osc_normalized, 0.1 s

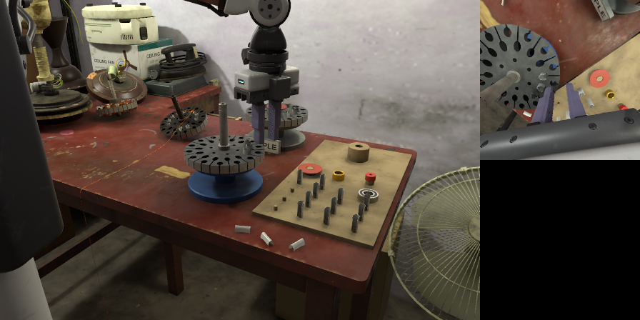R 673 -161 101, -1 0 -100, 79 -61 -1, 22. Base. Camera 9 -319 354, 87 28 -41, 30 -95 -1

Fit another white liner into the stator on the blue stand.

[0.001, -0.100, -0.077, -0.002, 0.001, 0.172, 0.59, 0.000, 0.000, 0.000]
